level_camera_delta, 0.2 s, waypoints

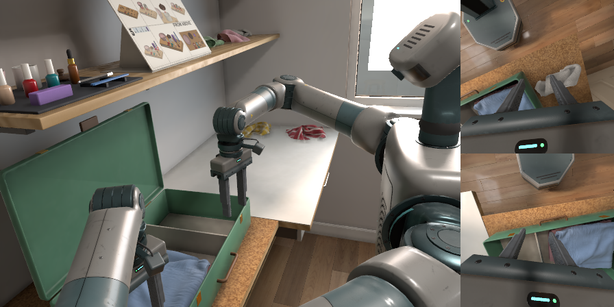R -22 530 894, 0 100 1, -62 0 -78, 61. L -195 538 486, 0 100 0, -59 0 -81, 66. Base. Camera 738, -2 38 93, 100 7 0

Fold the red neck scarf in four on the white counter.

R518497512500479500500 L493499479500481500500 B500500500
